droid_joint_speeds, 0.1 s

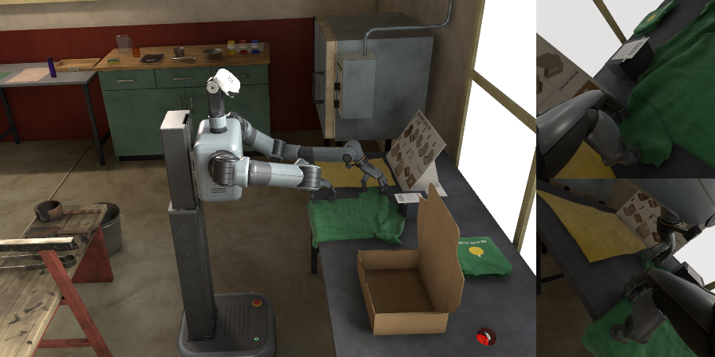R joints 83 18 -103 101 33 -62 104, 470 173 19, 0 2 -100, 93 36 1, 54, tips 17 12 124, 27 81 124, 6 82 124, -16 82 121. L joints 37 31 -25 73 42 -57 0, 718 225 20, 3 -1 -100, -92 38 -3, 56, tips 17 -10 124, 27 -83 125, 6 -83 124, -16 -83 121. Torso joints 633. Base. Camera 246 -1768 1210, -1 88 -48, 100 -2 -4

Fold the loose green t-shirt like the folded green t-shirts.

[-0.03, -0.02, -0.02, -0.04, -0.02, 0.02, 0.00, 0.44, 0.000, 0.000, 0.000, 0.000, 0.000, 0.000, 0.000, 0.000, 0.000, 0.000, 0.000, 0.000, 0.01, -0.01, -0.01, -0.04, 0.01, 0.03, -0.02, 0.41, 0.000, 0.000, 0.000, 0.000, 0.000, 0.000, 0.000, 0.000, 0.000, 0.000, 0.000, 0.000, 0.000, 0.000, 0.000, 0.00]
